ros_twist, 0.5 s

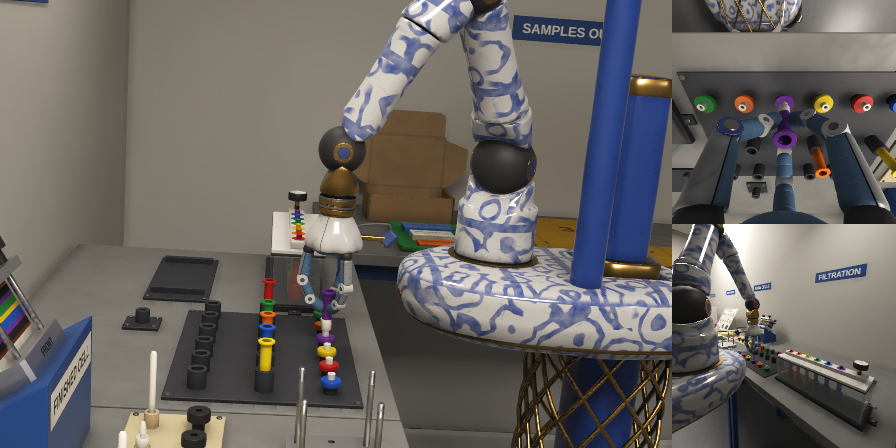R 357 154 75, 2 0 -100, 49 87 1, 8, tips 0 -11 144, 10 7 145, -10 7 145. Base. Camera 450 1570 512, -7 -98 -21, -100 5 7

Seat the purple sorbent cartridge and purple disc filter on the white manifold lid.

twist: {linear: {x: 0.010, y: -0.079, z: 0.165}, angular: {x: -0.01, y: 0.01, z: -0.13}}
gripper: {position: 0.043}
thumb: {thumb_x: 0.000, thumb_y: 0.000, thumb_z: 0.000}
index: {index_x: 0.000, index_y: 0.000, index_z: 0.000}
middle: {middle_x: 0.000, middle_y: 0.000, middle_z: 0.000}
cmd_vel: {linear: {x: 0.000, y: 0.000}, angular: {z: 0.000}}
